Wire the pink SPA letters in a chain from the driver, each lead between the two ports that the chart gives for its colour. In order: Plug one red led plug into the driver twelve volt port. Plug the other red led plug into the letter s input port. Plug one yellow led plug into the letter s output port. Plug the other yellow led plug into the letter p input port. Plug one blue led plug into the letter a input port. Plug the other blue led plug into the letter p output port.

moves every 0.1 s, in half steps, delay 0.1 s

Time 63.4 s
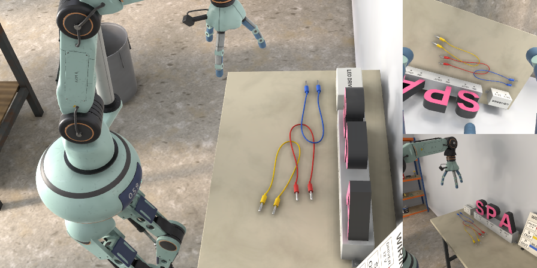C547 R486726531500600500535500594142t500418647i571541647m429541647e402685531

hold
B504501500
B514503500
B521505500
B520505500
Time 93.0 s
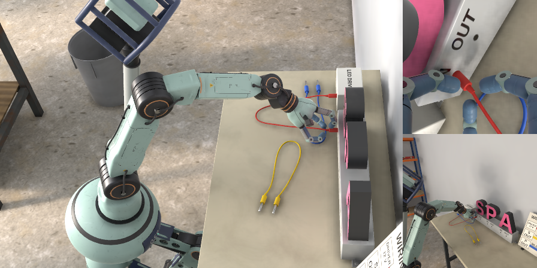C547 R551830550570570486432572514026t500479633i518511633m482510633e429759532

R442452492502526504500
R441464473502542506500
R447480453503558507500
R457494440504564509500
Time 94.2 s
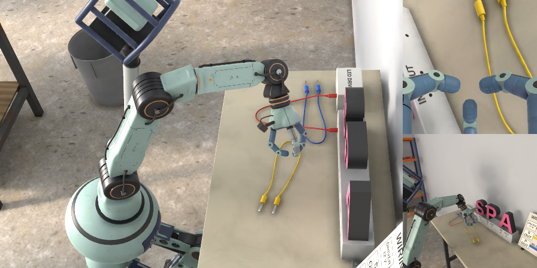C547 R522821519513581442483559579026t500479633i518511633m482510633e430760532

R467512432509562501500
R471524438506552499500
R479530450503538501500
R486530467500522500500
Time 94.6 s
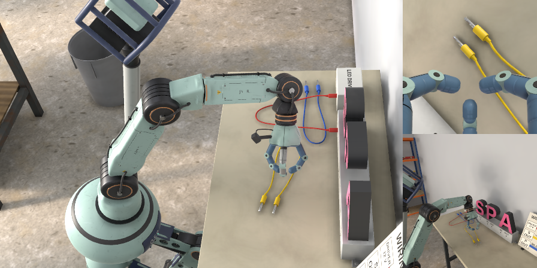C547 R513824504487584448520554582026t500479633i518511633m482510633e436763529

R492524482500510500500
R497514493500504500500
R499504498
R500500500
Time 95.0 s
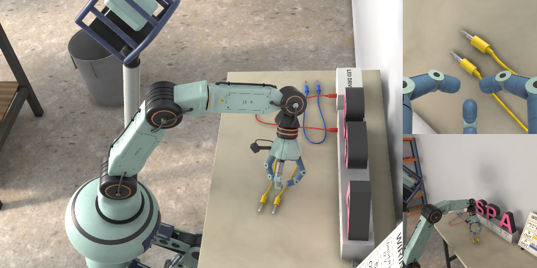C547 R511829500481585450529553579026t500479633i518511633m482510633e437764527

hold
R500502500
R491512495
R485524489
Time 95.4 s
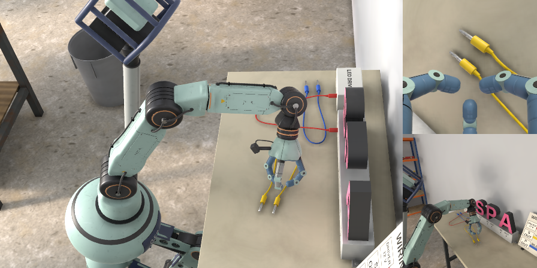C547 R511830499481585450529553579026t500479633i518511633m482510633e437764527

R487532484501500497500
R492532482
R494526485
R496518491
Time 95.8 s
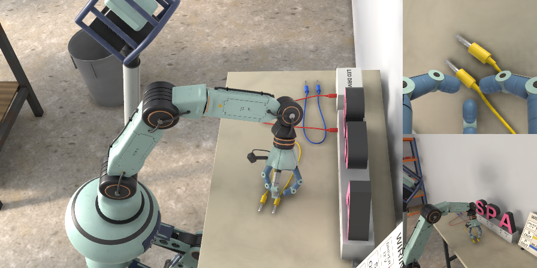C547 R508836496482585450529553580026t500479633i518511633m482510633e435763526

R498510494
R498506496
hold
Ri501499500
hold
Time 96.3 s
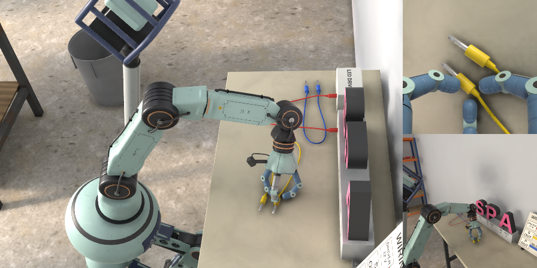C547 R508838495482585450529553580025t500479633i517511633m482510633e435763526

hold
R498504496498500501500t500504500i497498500m503498500
R498506496t500505500i496498500m505497500
R498508496t500505500i496498500
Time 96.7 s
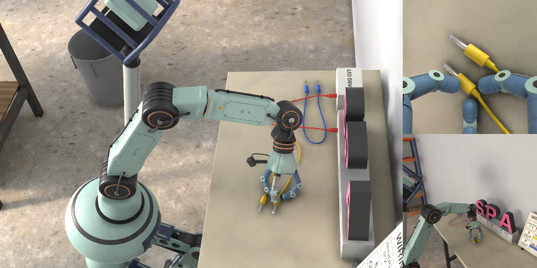C547 R508838495482585450529553580024t500480633i517509632m483510633e436763525

R499508498t500504500i495499500m505497500
Rt500499500i495499500m505497500
R501510497i495499500m505497500
Ri495499500m500500499
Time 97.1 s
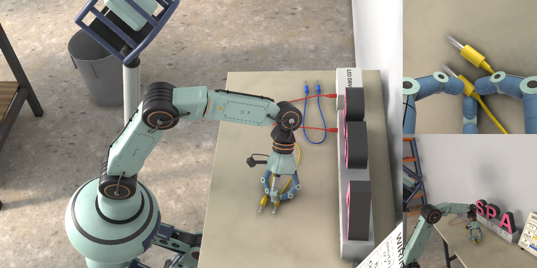C547 R508839495482585450529553580014t500484633i513506632m488507633e436763525

Ri495499500
Ri495499500
Rt500502499i497500498m505498498
R501504497t500504498i495499496m507496497
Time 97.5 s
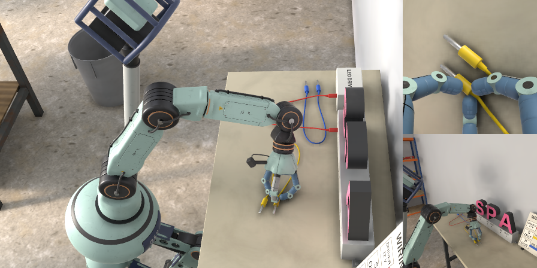C547 R508839495482585450529553580013t500482632i511504633m488507632e436764525

R501500497
R501492497
R499482498t500502499i495499497m505497497
R500472500t500503500i494498497m506498497
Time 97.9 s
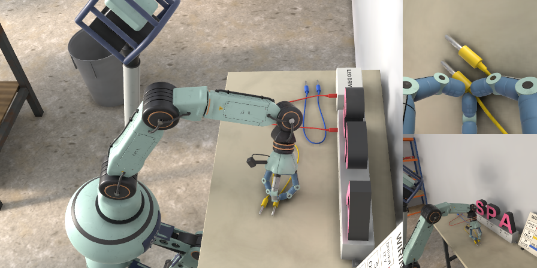C547 R508839495482585450529553580008t500485631i510504632m491504632e436763525

R500466500t500503499i493498496m506497496
R500466500t500503499i492497495m507497495
R500472500t500503499i491497495m508496495
R500484500t500503499i490496494m509496494
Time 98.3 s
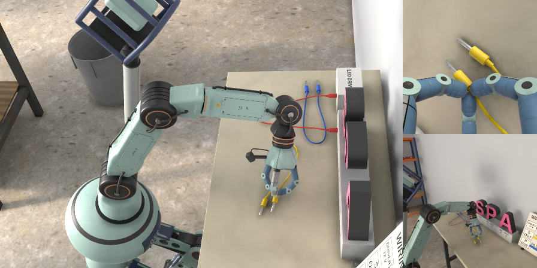C547 R508832494482585450529553579005t500488630i510504632m492504632e434762526

Rt500503499m510496494
Rt500502500i490497494
Rt500502500
R500496500t500503499i488496492m512496492
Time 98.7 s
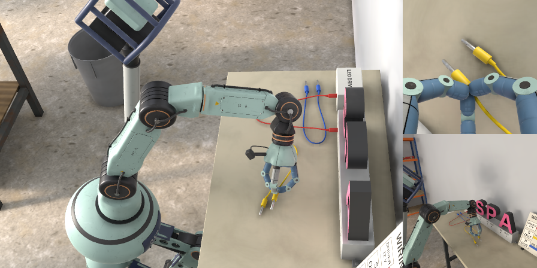C547 R508830494482585450529553579003t500490629i509502632m492502632e434762526

R501482502501496502500t500505498i486495490m514495490
R502468504501488502500i485495489m515494489
R508466518498472501500t500506497i484494488m516494488
R515476535496458500500m517493487
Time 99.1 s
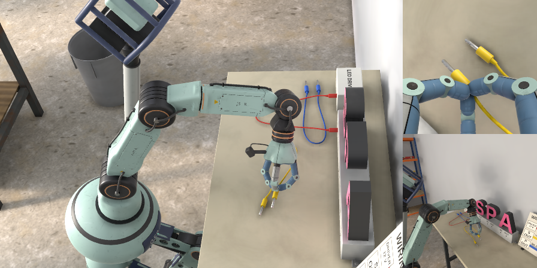C547 R508826495483585449526553581001t500491629i509502633m492502633e433762526

R522486547496446500500t500506496
R525496554496440500500i483494487
R525502559496438500500t500507496
R526504561495436498500
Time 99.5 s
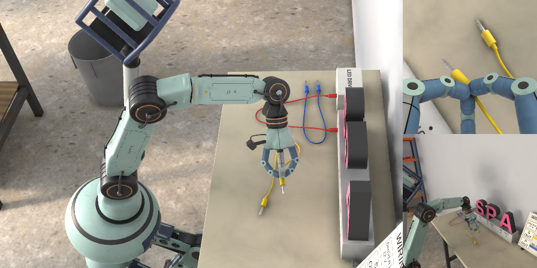C547 R513823504504583444494556583001t500491630i509502633m492502633e426758528

R527504558495436498500
R526504556495438498500
R527504558496436495500m518493486
R527506558498436494500
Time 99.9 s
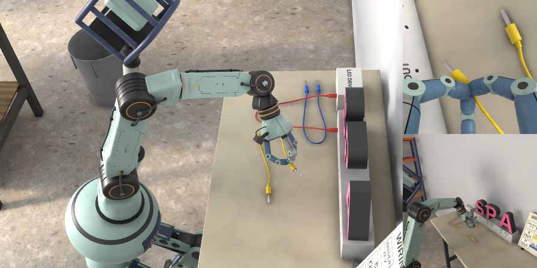C547 R520823517530580448458560568001t500492630i509502633m492502633e419755528

R528504555498438494500i483493486
R530506555498438494500
R532508554498436494500
R536512548499438494500
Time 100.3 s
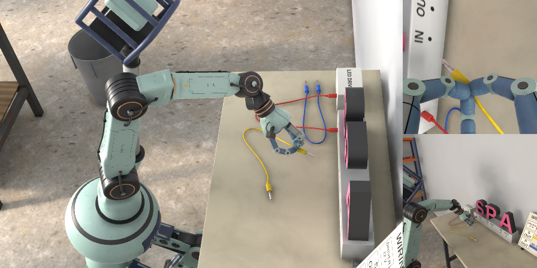C547 R527825530554577466434564540001t500492630i509502634m492502634e413753527

R541522535500450496500
R544528516501466497500
R536526504501480497500
R525520498502490499500
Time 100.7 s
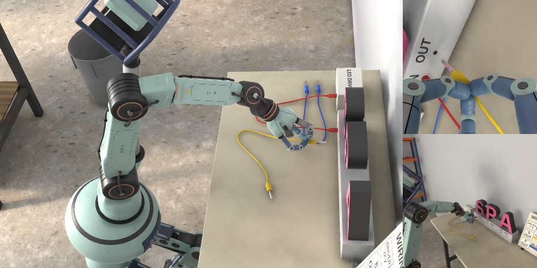C547 R535829538565575487426566513001t500492630i509502634m492502634e415754527

R512510497502496499500t500506496i485494488m516494488
Rt500504498i487496491m514495491
hold
Rm514495490
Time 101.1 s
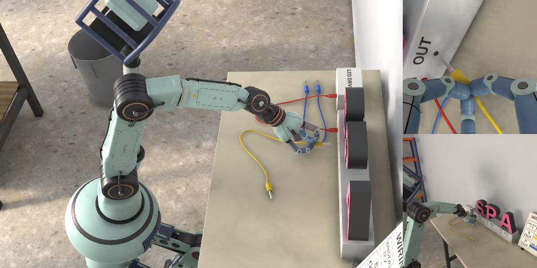C547 R539831538566575491426566510001t500492630i509502634m492502634e418755527

Rt500505497i486495490
hold
hold
hold
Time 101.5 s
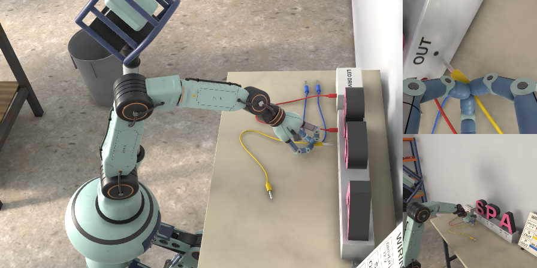C547 R539831538566575491426566510001t500492631i509502634m492502634e418755527

hold
hold
R506498499501500502500
R513494499502502504500
R517496499
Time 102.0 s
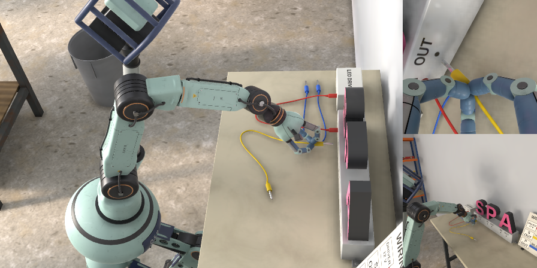C547 R540831538565576491425565510001t500492631i509502634m492502634e419755527

R517498499
R516500497499500498500
R516500497498500496500
R516500497499500494500
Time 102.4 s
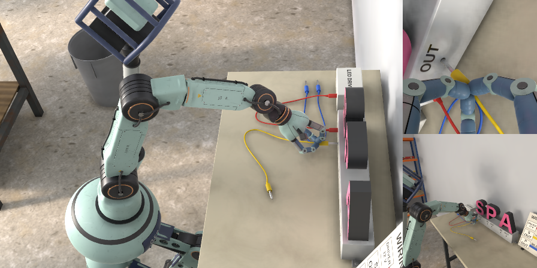C547 R543831538564576491425565511001t500492631i509502634m492502634e422756528

R516500497499500492500
R514500498499500492500
R515500500499500492500
R519502498499500494500t500506496i485494488m516494488
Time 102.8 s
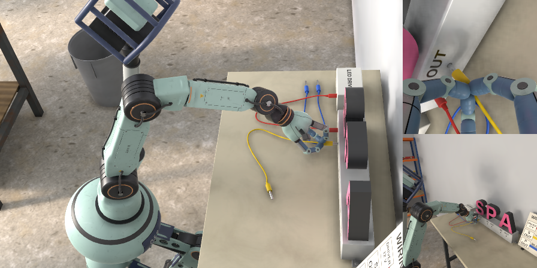C547 R546831537569572490429569510001t500492631i509502634m492502634e423757528

R519500498t500507495i483493487m517493487
R523500497t500508495i482492485m518492485
R524502496
R523504497
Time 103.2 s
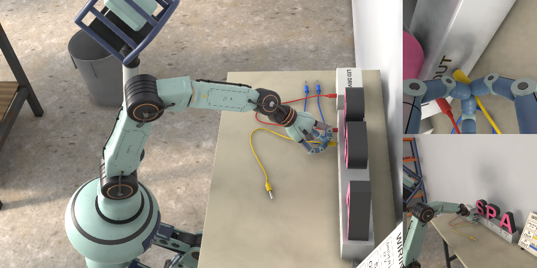C547 R550831537570571490430571510001t500493631i509503634m492503634e425758528

R521504498
R519504498
hold
hold
R511506500t500506496i482491486m518490486
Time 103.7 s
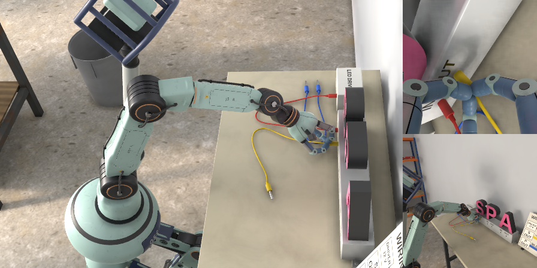C547 R551830536570571490430571510001t500494630i509504634m492504634e427758528

R504506500t500501497i488494490m512494490
R501506502t500492501i500501496m500501496
R498504501t500487503i508506499m491506499
R496502502t500487504i509508500m489508500
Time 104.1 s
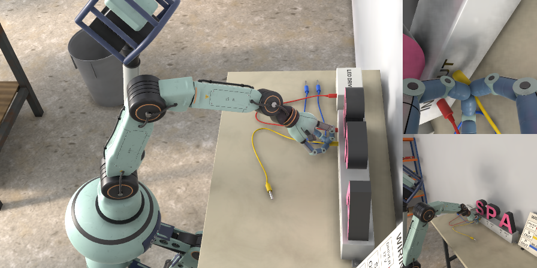C547 R551831536570570490430571510003t500490629i510503632m492503632e426758528

Rt500488503i509507501m489508501
Rt500495501i504503501m495504501
Rt500499500m499501500
R497498499t500502500
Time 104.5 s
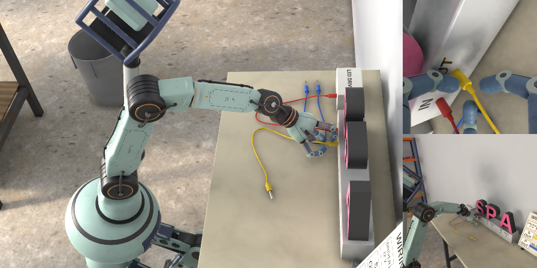C547 R550831537570571490430571510028t500478633i518511633m481511632e426758528

R487488501500502500500m501499500
R475474502500504500500
R458460503501508502500
R442452503501516502500
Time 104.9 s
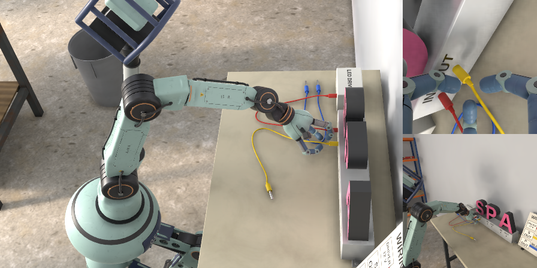C547 R548829537570571489430571511026t500479633i518511633m482511632e423757528

R430462493501532506500
R427476481502546510500
R430490473505554511500
R435498469505556511500
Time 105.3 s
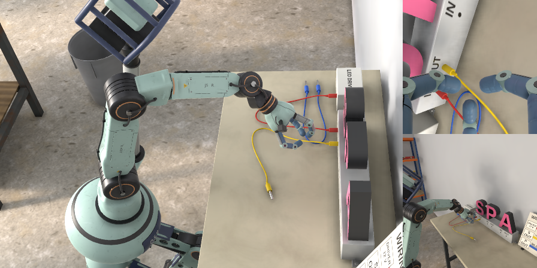C547 R531820534561574473433567531026t500480633i518511633m482510632e413753527

R438502468505558511500
R440506467507558510500
R440506467507558510500
R438506466508560509500
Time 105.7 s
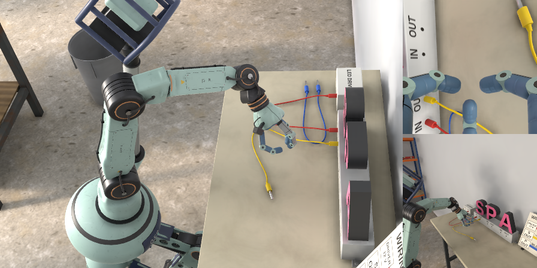C547 R519821528544579457445562557026t500480633i518511633m482510632e412753526

R439510465509558507500
R445514463509556507500
R460524463507544506500
R477534466503532503500
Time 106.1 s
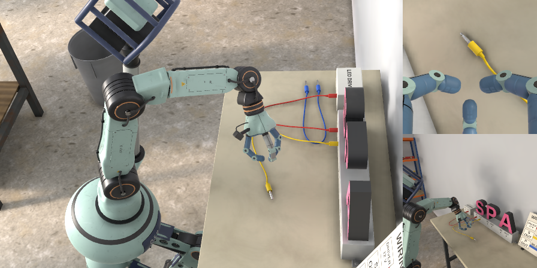C547 R504823519517584449475554580026t500480633i518511633m482510632e412753526

R492532475501518502500
R499524483501510502500
R501514493
hold
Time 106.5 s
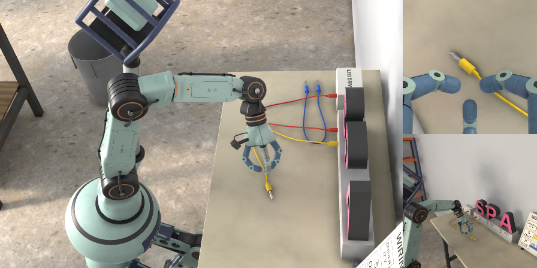C547 R502829514510585448484553583026t500480633i518511633m482510632e414753527

R500500500
hold
R499502498
R498512490
R497522482499500498500
R500530478
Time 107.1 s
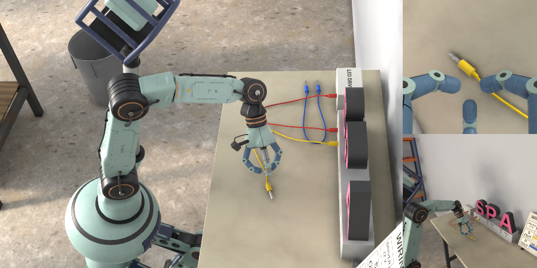C547 R502831513509585448484553583026t500480633i518511633m482510632e415754527

R502530480
R502526484
R502518490
R501510493
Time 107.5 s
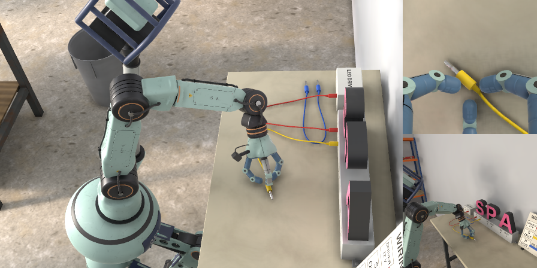C547 R502837509510585448485553583026t500480633i518511633m482510632e416754526

R500506496
hold
hold
hold
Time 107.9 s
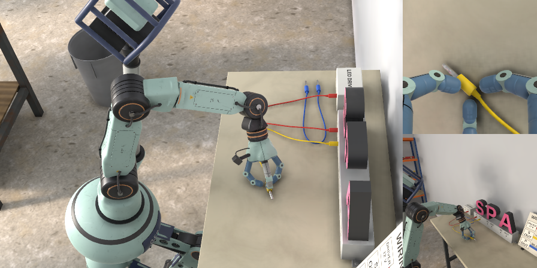C547 R502839508510585448485553583026t500480633i518511633m482510632e416754526

R501500502t500505500i495497500m504498500
R501502502501500502500
Ri495497500m504498500
R500502500t500504499i495497499m504498500
R500504500t500499500i495497500m504498500
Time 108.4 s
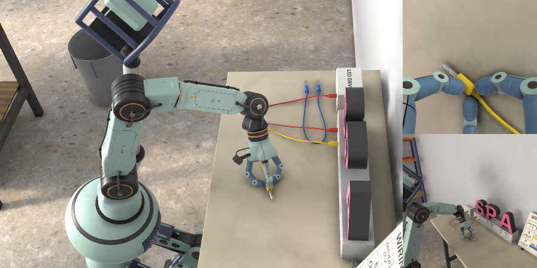C547 R502839508509585448484553583016t500484633i513508633m486508632e417754526

R500506500i495497500m504498500
Ri498499500m504497500
Ri500500499m504497500
Rt500501500i496498497m502499498
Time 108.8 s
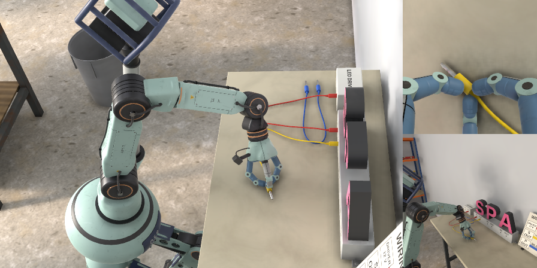C547 R502839508509585448484553583011t500483632i510506634m489506633e417754526

Rt500504498i494497496m504498496
R499502498
R500496500t500503499
R500488500
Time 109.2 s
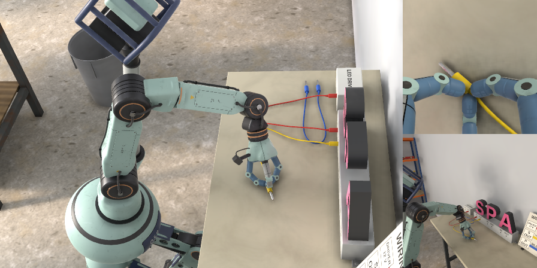C547 R502839508509585448484553583008t500486630i509505632m490505632e417754526

R500480500t500502500i495497497m505498497
R500472500i494497496m506498496
R500466500t500503499i493497495m507497496
R502466499
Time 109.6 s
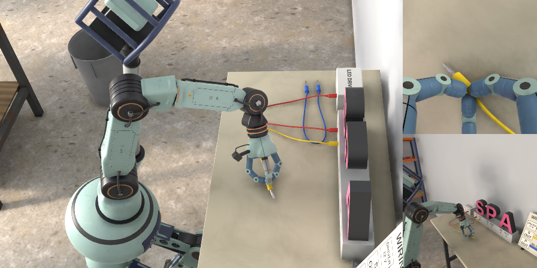C547 R502834508509585448484553583006t500487630i508504632m490504632e415754526

R499472498i493497496
R500484500
hold
Ri492498495m507498496
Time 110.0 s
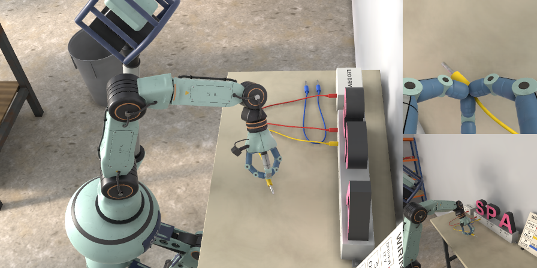C547 R502829508509585448484553583004t500489629i508502632m490503632e414753526

Rt500501501
R500498500t500502500i491497494m509498495
R502484499500496500500t500503499i489496492m511497493
R504470500498488501500t500503499i488496492m511496493
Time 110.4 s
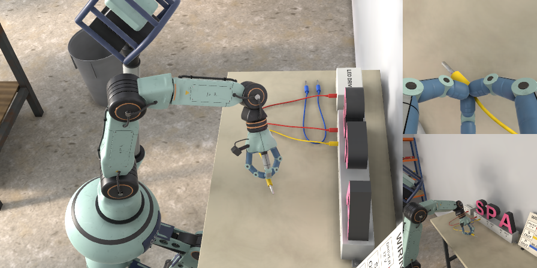C547 R502829508509585448484553583003t500490629i508502633m490503632e414753526

R514472503495474504500t500503499m512496493
R526480504492460506500
R535492507489450505500i487496491
R541500509486444504500t500504498m512496492
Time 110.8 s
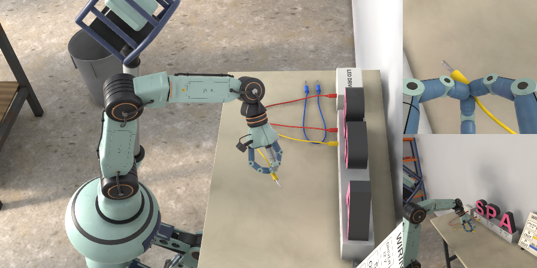C547 R506823508519583447464556575002t500491630i508502633m491502633e412753526

R543504510484440504500i486495490m513496491
R543504508484440504500t500505497i485494489m514495490
R544504507486440502500t500506496i483493487m515494488
R544504507485442500500t500507496m516494488
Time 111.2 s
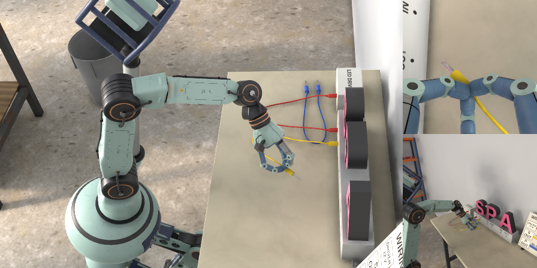C547 R516824510538578451435561546001t500491630i508502633m491502633e410752525

R546506506484440498500m516494487
R547510504484444498500
R548518501488454498500i482493486m517494487
R548526499491466499500
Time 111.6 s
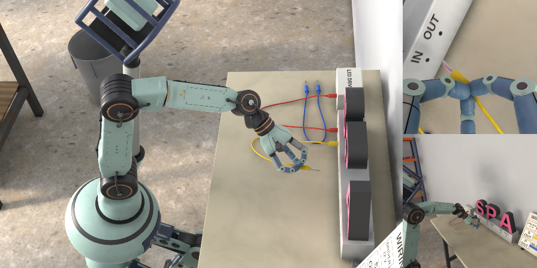C547 R527826512557573462423564508001t500492630i508502634m491502633e410752525

R538524497495480498500
R523518497499492498500
R510508498t500507495
hold
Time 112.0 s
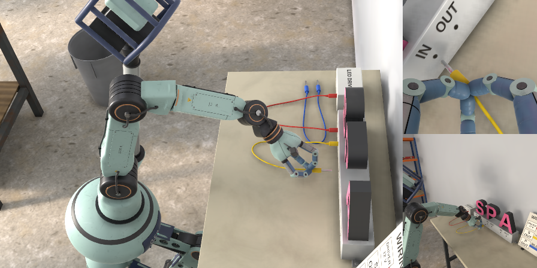C547 R534830512562572468423564496001t500492630i508502634m491502633e415754525

R500500500
hold
R502500499
R509498501500498504500
R516498502501496506500
R518500501500496504500
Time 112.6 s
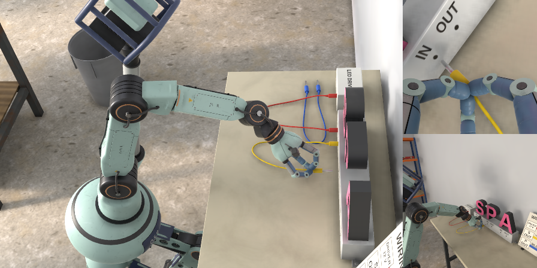C547 R535830511561572468423563496001t500492630i508502634m491502633e416754525

R517500499
R516500497
R516500497501498497500
R516500497499498492500
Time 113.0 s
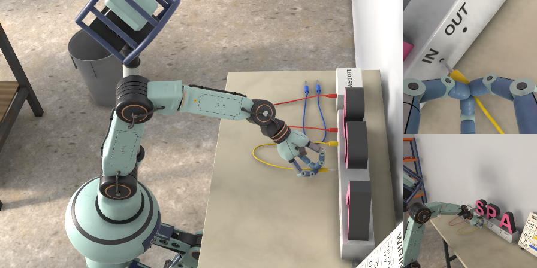C547 R539830511560574469421562494001t500492630i508502634m491502633e420755526

R514500498498498490500
R514500498500496489500
R514500498500496489500
R518500497t500507495
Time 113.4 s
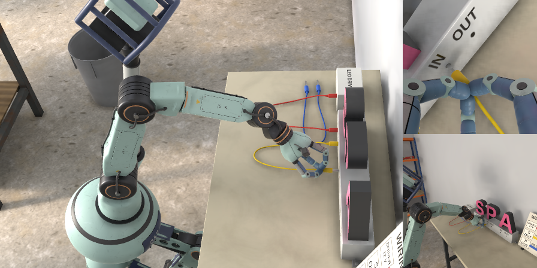C547 R542830511565570470425566492001t500492630i508502634m491502633e421756525

R521500498m517493486
R521500498
R523500497499500498500i482491485
R524500496
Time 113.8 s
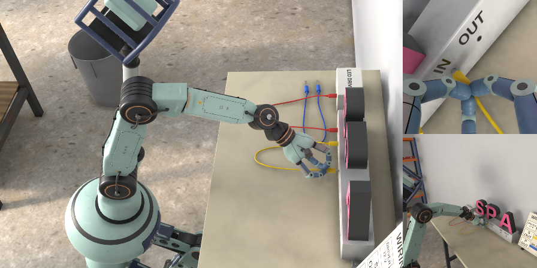C547 R545830511567568470427568492001t500493630i508503634m491503634e422757525

R522502495
hold
R514500496t500506496
hold
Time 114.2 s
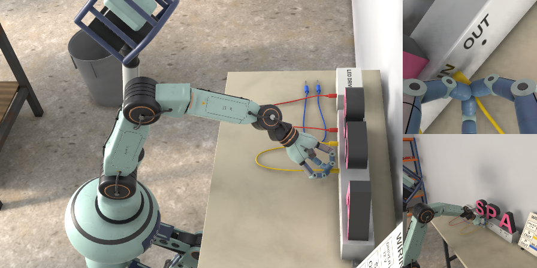C547 R547830510567568470427568491001t500493630i508504634m491504633e424757526

hold
R508502499500500500500t500504496i484492487m515492488
R504502498t500497500i494497494m506498494
R499502498t500489503i506504498m495504498
R497500499t500487503i510507499m491507499
R496500500t500487503i511508500m490508500
